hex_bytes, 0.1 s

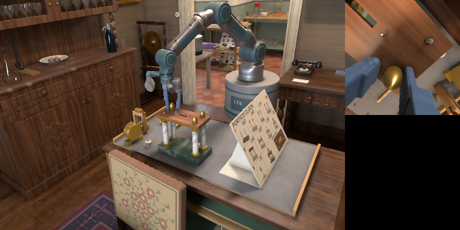R -49 562 1192, 0 100 0, -99 0 14, 34. Base. Camera 796, -3 45 89, 100 6 0

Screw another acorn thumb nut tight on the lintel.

7FE8137B08008008009F9800800800
